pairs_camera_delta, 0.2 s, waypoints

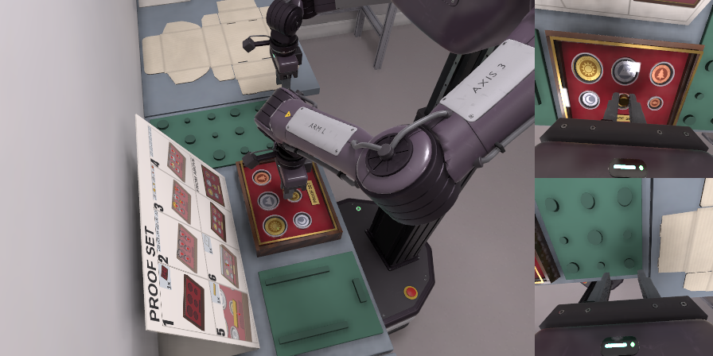R 42 -247 1080, 1 59 81, -23 -79 57, 49. L 45 27 922, -3 57 82, -22 -81 55, 17. Base. Camera 822, -1 -58 -81

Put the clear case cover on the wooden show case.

R: position x=+0 y=+0 z=+0 rotation rx=+0.0 ry=-0.1 rz=+0.0 | L: position x=+1 y=+2 z=+0 rotation rx=-0.2 ry=+0.2 rz=-0.1 grip=-10 | base forward=+0 left=+0 turn_left=+0.0
